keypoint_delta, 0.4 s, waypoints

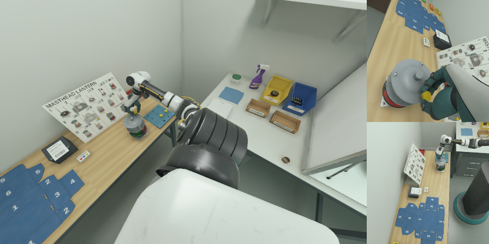R -298 583 497, 1 100 0, -89 1 -46, 13, tips 13 33 123, 23 59 124, 5 61 125, -10 40 65, -21 39 58. Base. Head -69 54. Camera 1553, 0 81 59, 100 0 0

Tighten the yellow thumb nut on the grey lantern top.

R500499499487500478506499519t509540479i497482492m500477488r500500496l501501496 B500500500 E500500
